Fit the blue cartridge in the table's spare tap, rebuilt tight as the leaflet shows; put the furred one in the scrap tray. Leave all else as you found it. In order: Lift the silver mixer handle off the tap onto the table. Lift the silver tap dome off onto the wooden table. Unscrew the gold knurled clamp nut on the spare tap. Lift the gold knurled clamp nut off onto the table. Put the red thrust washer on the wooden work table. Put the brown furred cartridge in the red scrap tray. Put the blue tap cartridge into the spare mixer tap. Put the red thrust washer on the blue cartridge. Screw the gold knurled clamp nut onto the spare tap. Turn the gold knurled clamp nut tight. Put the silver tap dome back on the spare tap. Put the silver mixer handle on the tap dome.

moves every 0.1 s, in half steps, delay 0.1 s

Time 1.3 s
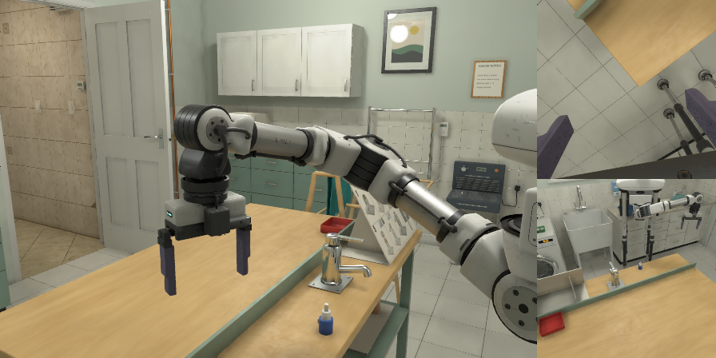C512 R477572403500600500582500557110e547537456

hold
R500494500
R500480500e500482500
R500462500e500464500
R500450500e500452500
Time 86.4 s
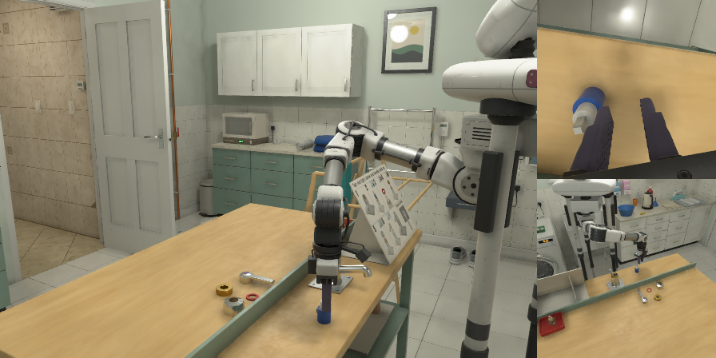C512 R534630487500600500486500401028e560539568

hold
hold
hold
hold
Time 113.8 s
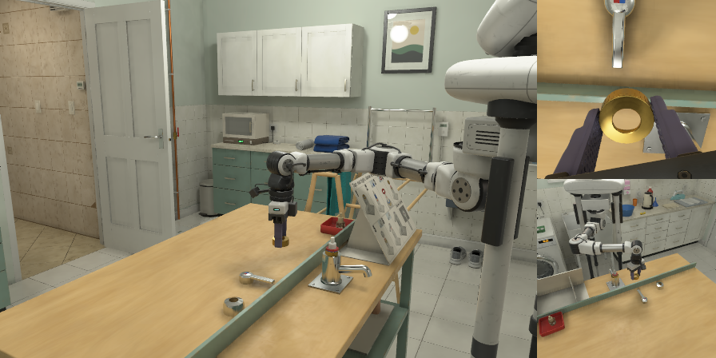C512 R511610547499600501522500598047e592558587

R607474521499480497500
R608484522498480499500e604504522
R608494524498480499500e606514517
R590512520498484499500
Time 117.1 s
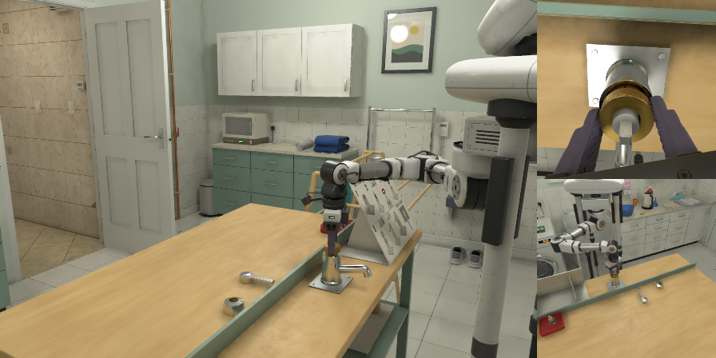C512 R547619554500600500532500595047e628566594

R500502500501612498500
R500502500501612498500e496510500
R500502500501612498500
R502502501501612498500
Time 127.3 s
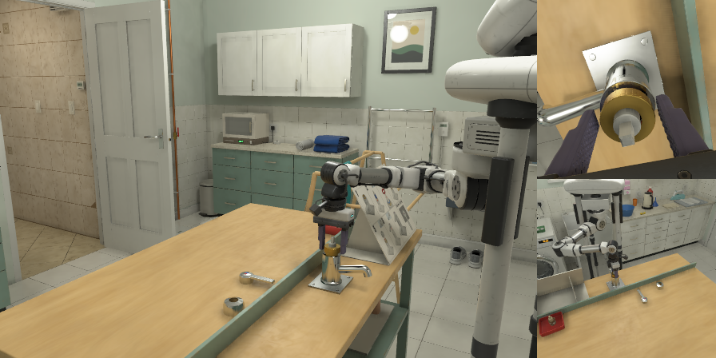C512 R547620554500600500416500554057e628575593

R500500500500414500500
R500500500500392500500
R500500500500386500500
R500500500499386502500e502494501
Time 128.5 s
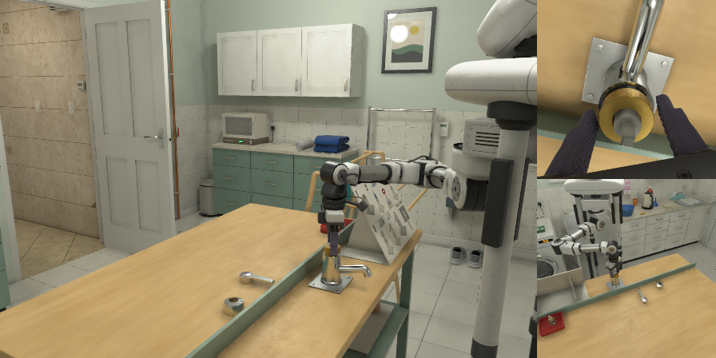C512 R547620554500600500506500400057e628570594

R500500500500386500500
R500500500499386502500
R500500500499388502500
R500500500499388502500
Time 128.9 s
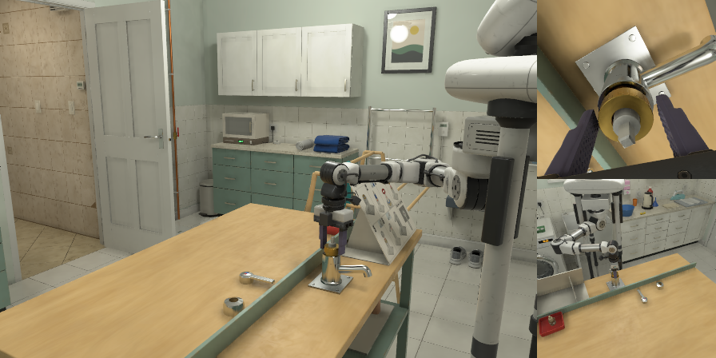C512 R547620554500600500576500435057e628569594

R500500500500386500500e497498501
R500500500500386500500
R500500500500386500500
R500498500499386502500
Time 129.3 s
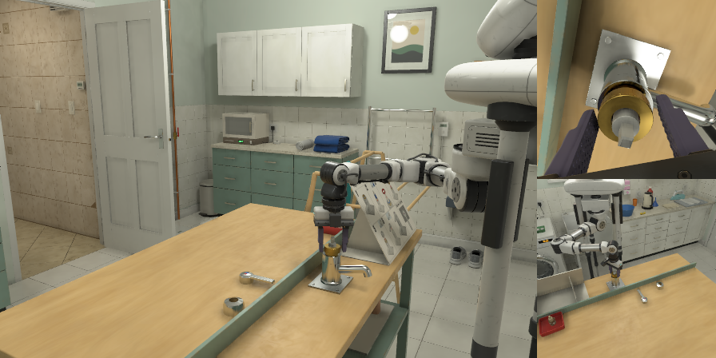C512 R547620554500600500600500510057e628568594

R500500500499388502500
R500502500500388500500
R499502502500394500500
R500500500500430500500
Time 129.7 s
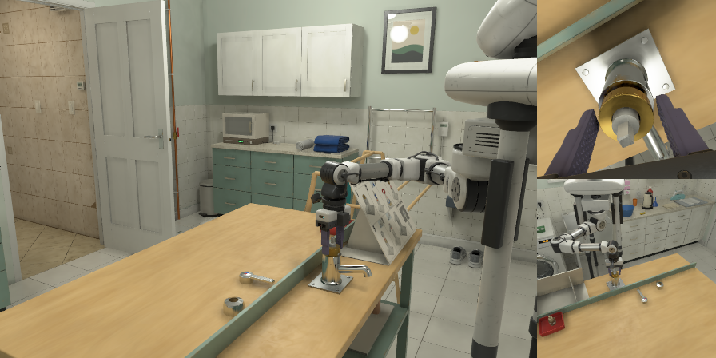C512 R547620554500600500562500578057e628566594

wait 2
R500500500500500500460
R499500502500500500460
R500500500500500500460
R500500500
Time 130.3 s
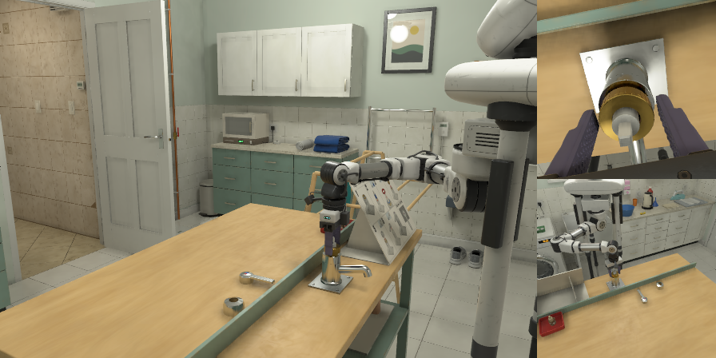C512 R547620554500600500544500590057e628566594

R500500500500500500460
R500500500500500500490
R500500500500508500490e498506499
R500500500500544500490e501512498
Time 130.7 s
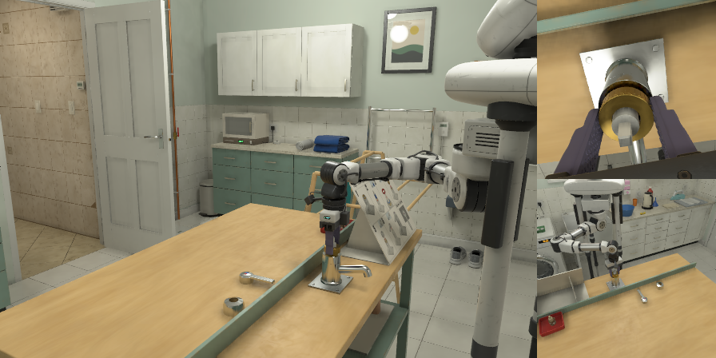C512 R547620554500600500545500590046e628566594

R500500500500586500500
R500500500500608500500
R500500500501614498500
R500500500501614498500
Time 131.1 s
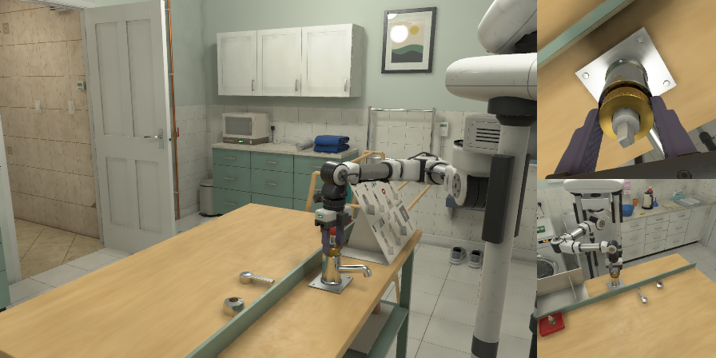C512 R547620554500600500582500558046e628567594

R500500500501614498500
R502500501501614498500e502510501
R502500501501614498500
R502500501501612498500
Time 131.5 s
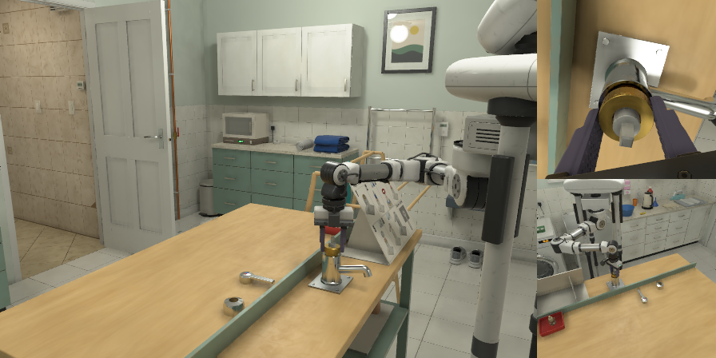C512 R547620554500600500598500481046e628568594

R502500501499612497500
R502500501499614497500
R502500501499614497500e498510499
R502500501499614497500
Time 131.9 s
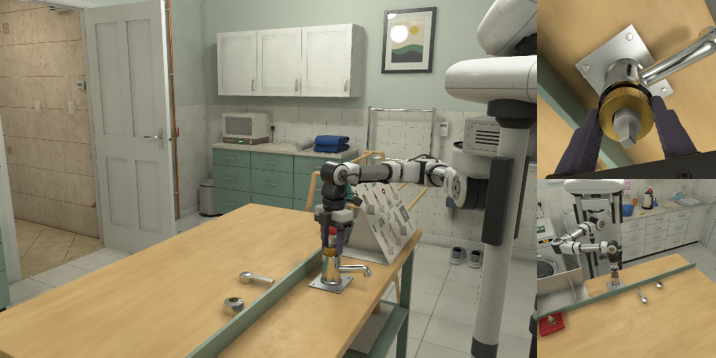C512 R547620554499600500555500416046e628569594

R503500499499614497500
R503500499499614497500
R503500499499614497500e496510498
R503500499499614497500
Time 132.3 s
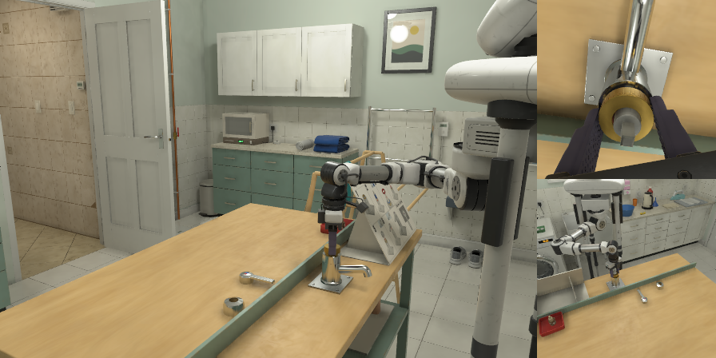C512 R547620554499600500477500403046e628570594

R503500499499614497500
R503500499498612499500e497510497
R501500498498612499500
R501500498498614499500
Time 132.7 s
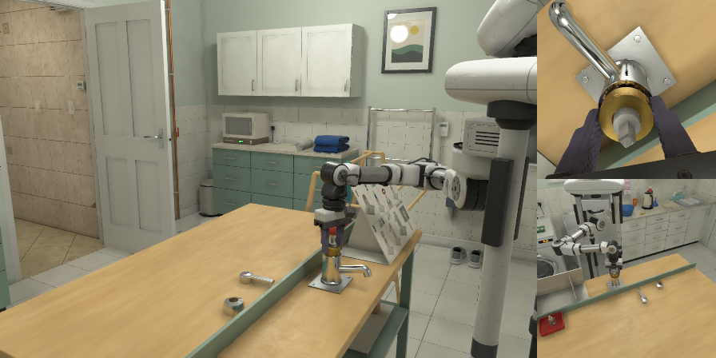C512 R547620554500600500414500449046e628572593

R501500498498614499500e499514497
R501500498498614499500
R501500498498606499500
R501500498498568499500
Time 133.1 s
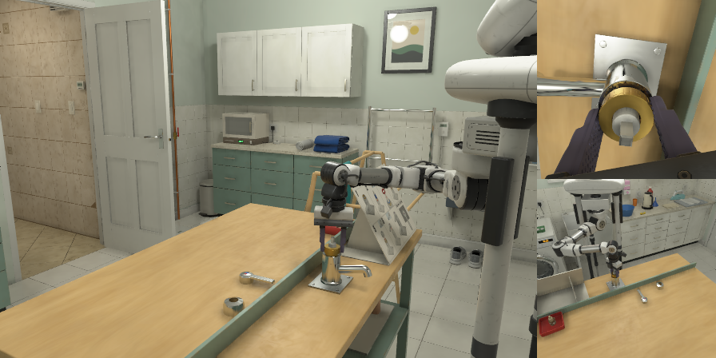C512 R547620554499600500403499526046e628575593

R501500498498528499500
hold
hold
R501500498498500499511
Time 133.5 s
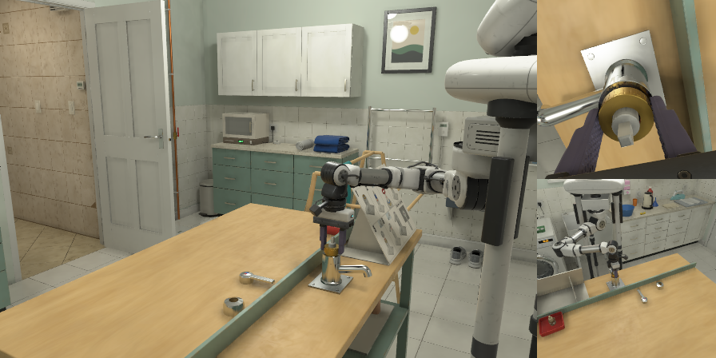C512 R547620554499600500416499554046e628575593

hold
hold
hold
R500500500500492500500
R499500502500454500500
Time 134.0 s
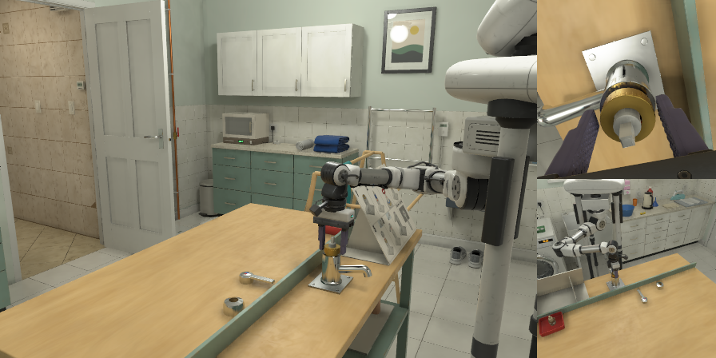C512 R547620554500600500416500554057e628575593

R500500500500412500500e497492501
R500500500500390500500
R500500500500386500500
R500500500499384502500e500490500
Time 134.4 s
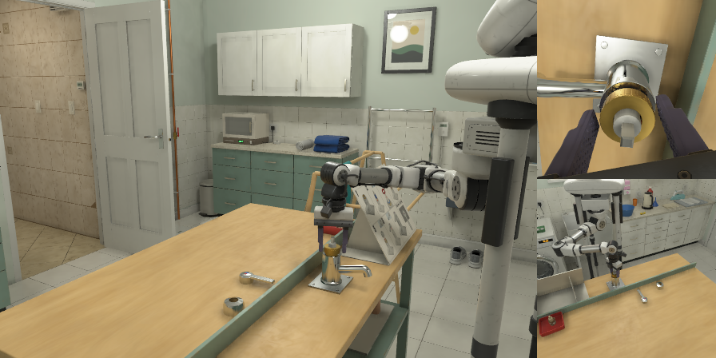C512 R547620554500600500400500507057e628574593

R500500500499384502500
R500500500499384502500e498494499
R500500500500384500500
R500500500500384500500
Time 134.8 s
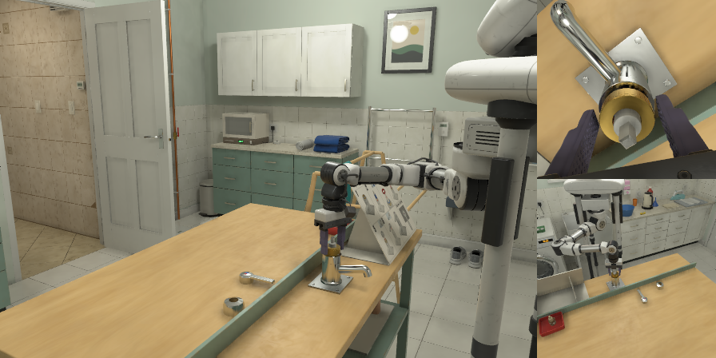C512 R547620554500600500427500432057e628572593

R500500500499384502500e498494499
R500498500499386502500
R500500500499386502500
R500500500500384500500e502498501
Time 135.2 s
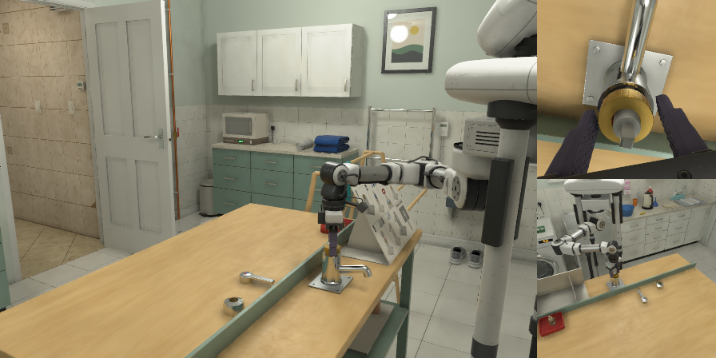C512 R547620554500600500500500400057e628570594

R500500500500384500500
R500500500499384502500
R502502501499384502500
R500500500500384500500e499494502
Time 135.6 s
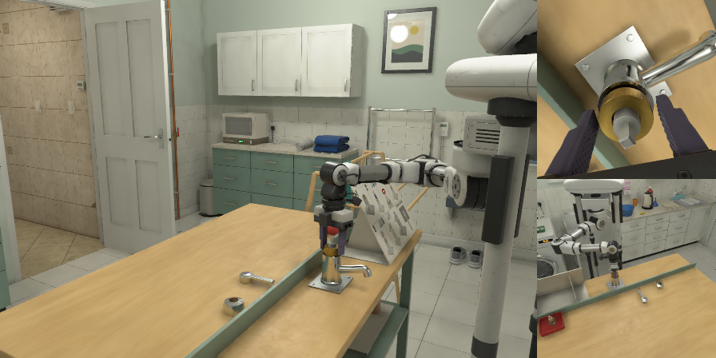C512 R547620554500600500573500432057e628569594

R500500500500386500500
R499500502500386500500
R499498502499384502500
R500500500499384502500e498498499
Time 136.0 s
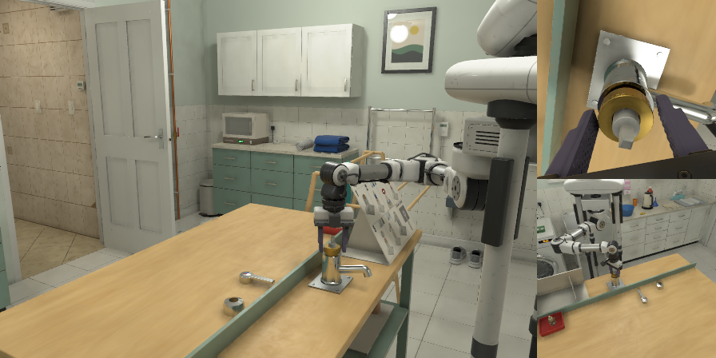C512 R547620554500600500600500506057e628567594

R501500498500384500500
R500500500500384500500
R500498500500384500500
R500500500499386502500
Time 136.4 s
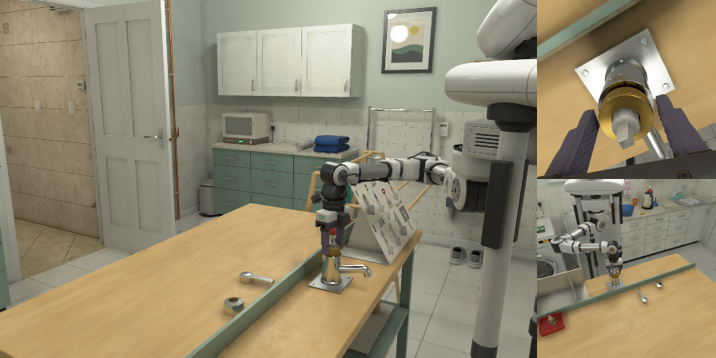C512 R547620554500600500563500578057e628566594

R500500500499392502500
R500500500500430500500e498502499
R500500500500472500500
hold
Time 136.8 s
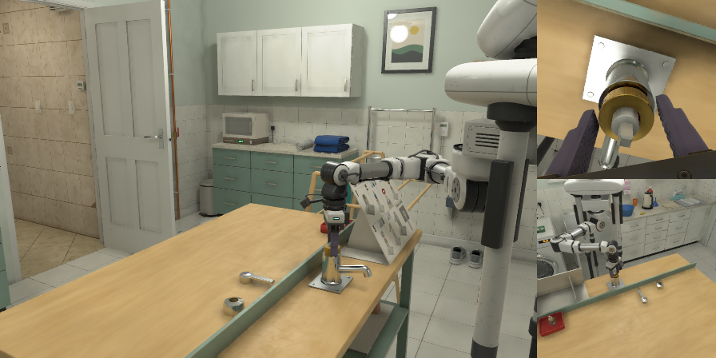C512 R547620554500600500498500600057e628565594

R500502500500500500460
R500500500500500500460
R500500500500500500460
hold
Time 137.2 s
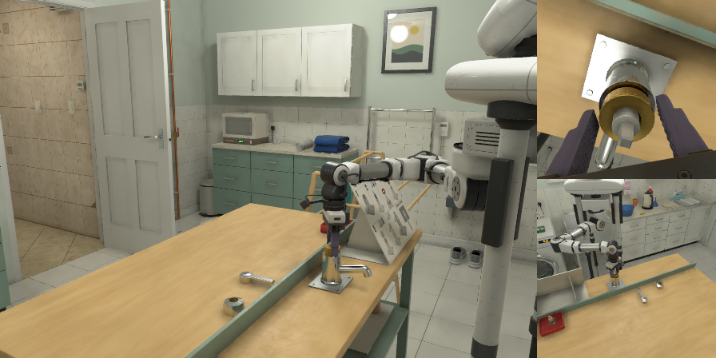C512 R547620554500600500496500600057e628566594

R500500500500500500460
R500500500500500500490
R500500500500508500490
R500500500500544500490
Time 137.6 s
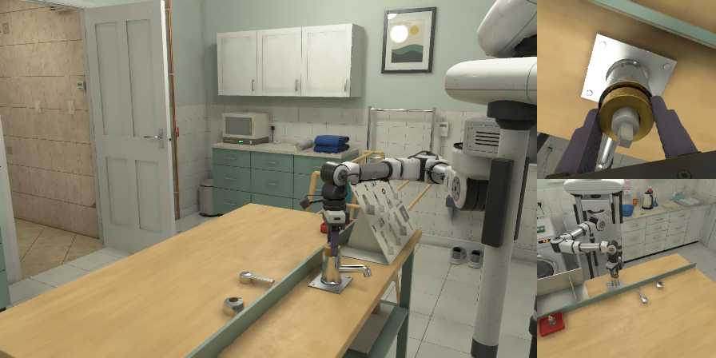C512 R547620554500600500496500600047e628566594

R500500500501584498500
R500500500501608498500e500508500
R500500500501612498500
R500500500501612498500
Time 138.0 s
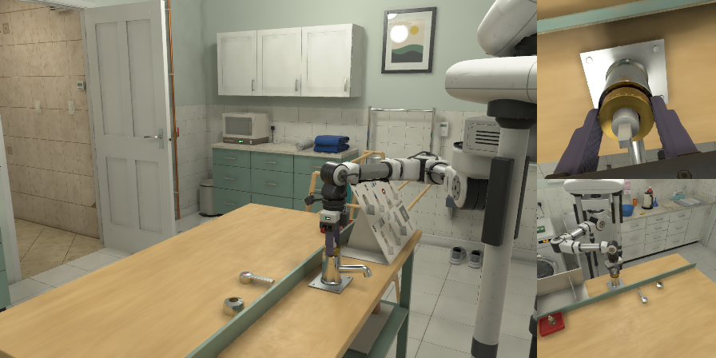C512 R547620554500600500553500585047e628566594

R500500500501612498500
R500500500501612498500
R500500500501612498500
R502500501501612498500e498510499
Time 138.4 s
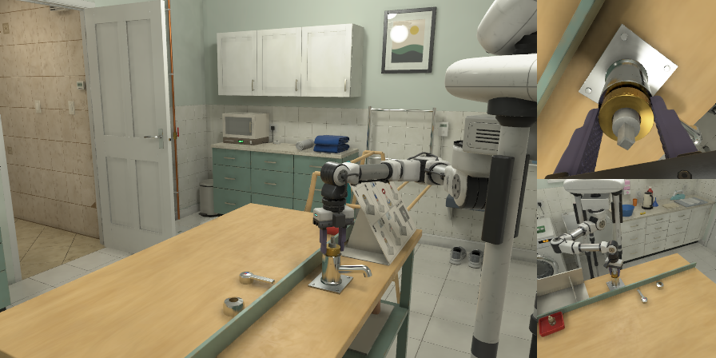C512 R547620554500600500597500522047e628567594

R502500501501612498500
R502500501499612497500
R502500501499612497500
R502500501499612497500
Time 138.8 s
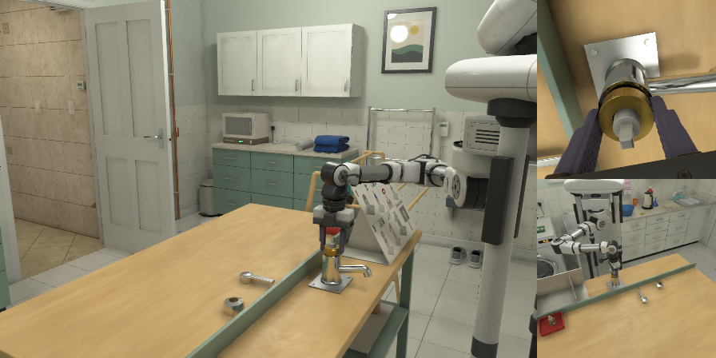C512 R547620554499600500584501446047e628569594

R502500501499614497500
R502500501499614497500e498512499
R503500499499612497500
R503500499499612497500
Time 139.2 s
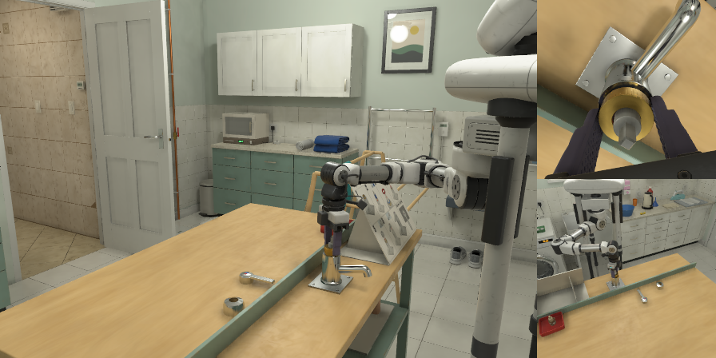C512 R547620554499600501520501402047e628570594

R503500499498612499500
R503500499498612499500
R503500499498608499500
R501500498498592499500e500512500
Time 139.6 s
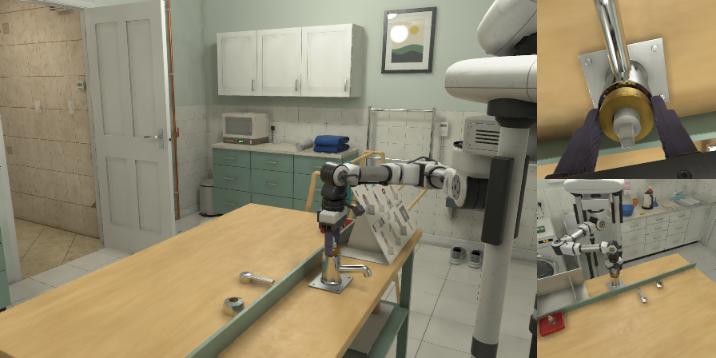C512 R547620554500600501445501417047e628571593

R501500498498574499500
R501500498498562499500
R501500498498562499500
R500500500500562500500
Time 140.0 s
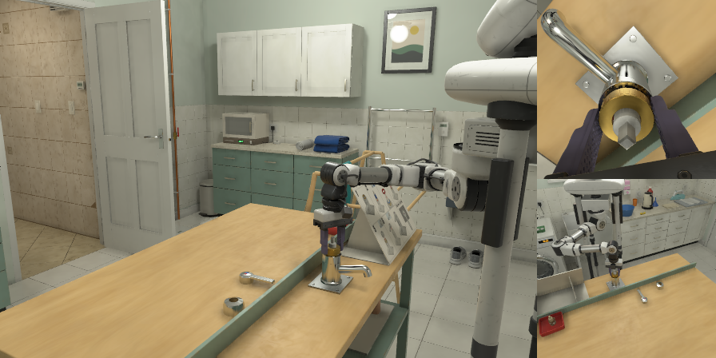C512 R547620554500600500411500454048e628573593

R500500500500562500500e501510498
R500500500500562500500
R500500500500560500500
R501500503500540500500
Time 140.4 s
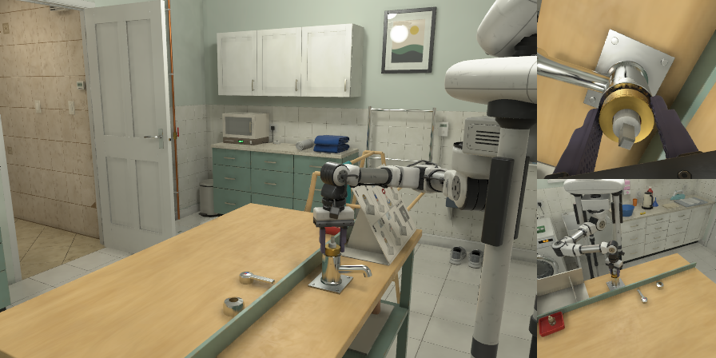C512 R547620554500600500400500494048e628574593

R502500501500518500500
hold
R500500500
R500500500500502500500
R500500500500514500500
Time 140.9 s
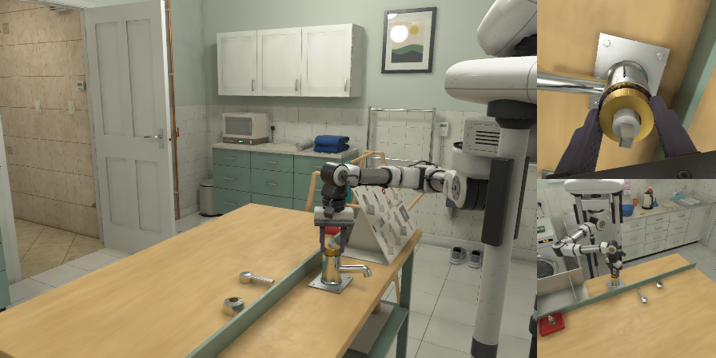C512 R547620554499600500400499507046e628574593

R500500500501524498500
R500500500501520498500
hold
R501500503500506500500
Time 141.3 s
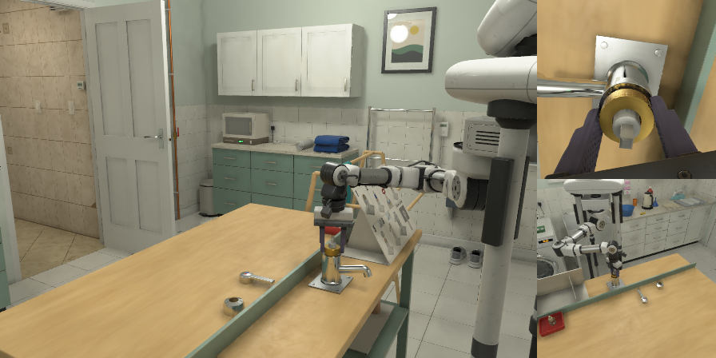C512 R547620554500600500401500516047e627574593

hold
R501500503500504500517
hold
hold
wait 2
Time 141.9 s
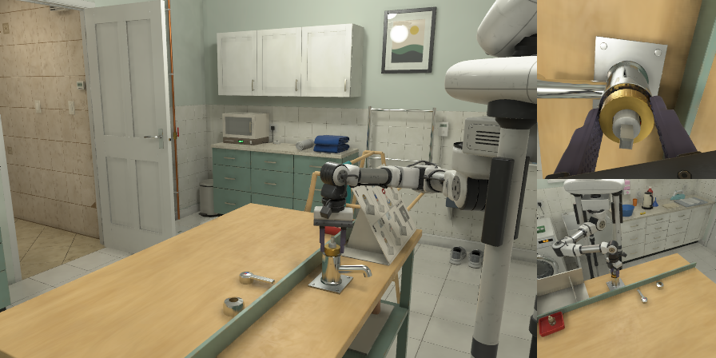C512 R547620554500600500401500517046e627574593

hold
hold
hold
R500486500e503478503
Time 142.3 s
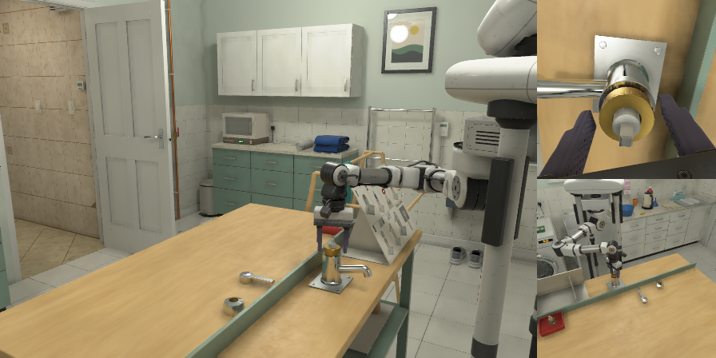C512 R547620554500600500402500519063e628574593

R500466500e498448505
R500440500e499442506
R497424497500498500511e489450504
R476434485500484500500
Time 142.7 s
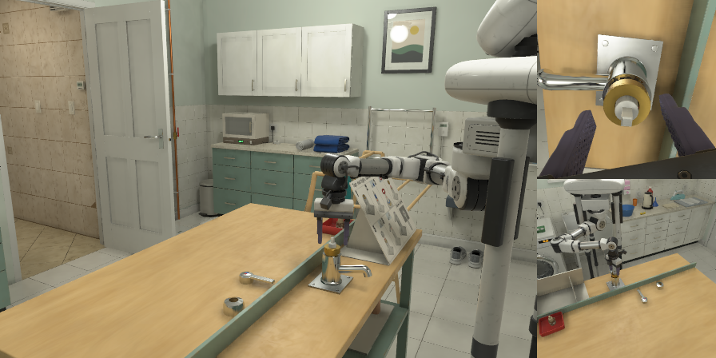C512 R547612554500600500402500519063e628567594

R450460469500466500500e435454498
R426482456498450499500e414450492
R415500449500440500500
R413514446500436500500
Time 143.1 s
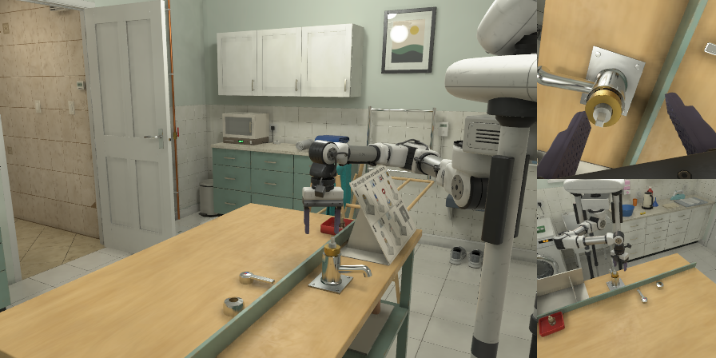C512 R536604547500600500400500492074e616557593

R410518447499434502500
R413528446499434502500
R414532447499434502500
R414536447500436500500
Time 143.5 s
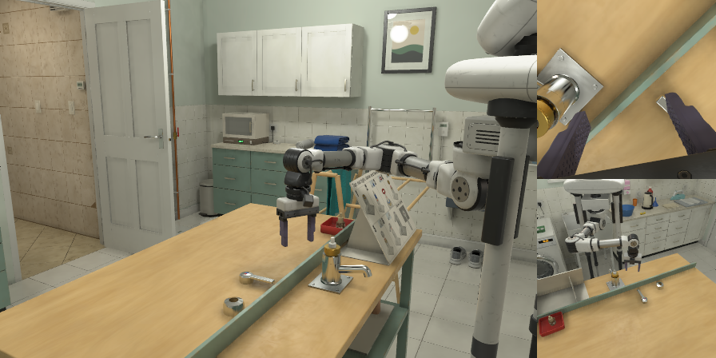C512 R518608537500600500415500448074e595557588

R414538447500436500500
R414536447501436503500
R414536448501436503500
R414536448499436502500
